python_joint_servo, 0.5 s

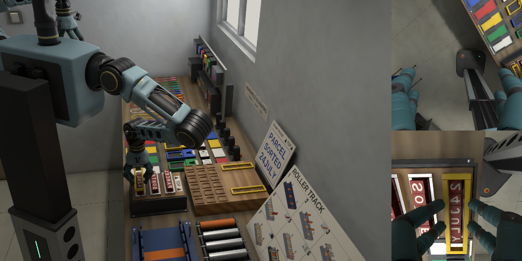R joints 0 68 -65 139 -157 73 128, 174 -210 59, 0 1 -100, -58 82 1, 31, tips 18 -24 130, 19 23 130, -19 23 130, -19 -24 130. L joints 139 61 -110 123 -58 98 -30, 352 213 462, 0 0 -100, 0 -100 0, 112, tips 19 66 131, 19 -66 131, -19 -66 131, -19 66 131. Torso joints 887. Base. Camera -768 -871 911, 79 36 -49, 42 -91 2
right.servo_j([-0.008, 1.194, -1.141, 2.424, -2.732, 1.279, 2.240])
right.gripper.move(0.031)
right.move_thumb(0.018, -0.024, 0.130)
right.move_index(0.019, 0.023, 0.130)
right.move_middle(-0.019, 0.023, 0.130)
right.move_ring(-0.019, -0.024, 0.130)
left.servo_j([2.421, 1.057, -1.911, 2.144, -1.011, 1.704, -0.516])
left.gripper.move(0.112)
left.move_thumb(0.019, 0.066, 0.131)
left.move_index(0.019, -0.066, 0.131)
left.move_middle(-0.019, -0.066, 0.131)
left.move_ring(-0.019, 0.066, 0.131)
torso.move(0.887)
base.move(0.000, 0.000, 0.000)

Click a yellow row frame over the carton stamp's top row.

right.servo_j([0.043, 1.301, -1.076, 2.312, -2.305, 1.021, 1.974])
right.gripper.move(0.016)
right.move_thumb(0.018, -0.010, 0.126)
right.move_index(0.019, 0.001, 0.122)
right.move_middle(-0.019, 0.000, 0.121)
right.move_ring(-0.019, 0.000, 0.121)
